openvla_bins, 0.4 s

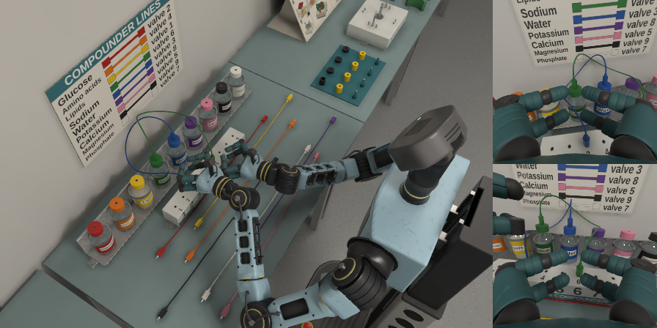R -76 -26 1400, -89 -33 33, 45 -77 45, 13, tips 19 -15 109, 19 15 109, -19 15 109, -19 -15 109. L -182 2 1302, -80 -41 43, 59 -60 54, 14, tips 19 15 109, 19 -15 109, -19 -15 109, -19 15 109. Base. Camera 1281, 1 -56 -83

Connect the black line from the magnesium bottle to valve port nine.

127 148 129 139 147 73 29 128 128 128 128 128 128 128 128 128 128 128 128 145 151 137 82 156 149 31 128 128 128 128 128 128 128 128 128 128 128 128 128 128 128
